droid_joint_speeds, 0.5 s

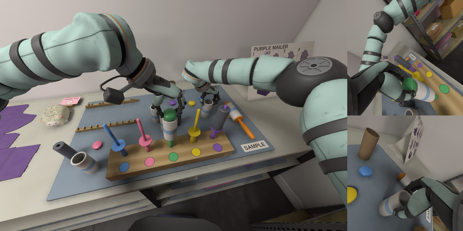R joints 114 31 -107 64 -129 114 -89, 628 -141 920, 0 0 -100, 24 -97 0, 41, tips 13 12 105, 18 66 105, 3 67 106. L joints 100 61 -57 119 125 -77 31, 411 28 1066, 0 0 -100, -25 97 0, 30, tips 13 -19 104, 17 -60 105, 3 -61 105. Torso joints 186. Base. Head 3 36. Camera 184 5 1303, 68 4 -73, 4 -100 -1

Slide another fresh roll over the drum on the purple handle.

[-0.01, -0.01, 0.00, -0.03, 0.00, 0.00, -0.02, 0.69, 0.000, 0.000, 0.000, 0.000, -0.003, 0.000, 0.000, -0.003, 0.000, -0.06, -0.01, -0.02, 0.02, -0.07, 0.04, -0.01, 0.83, -0.002, 0.008, 0.006, 0.001, -0.006, 0.003, -0.001, -0.003, 0.002, -0.001, 0.000, 0.000, 0.000, 0.00, 0.00]
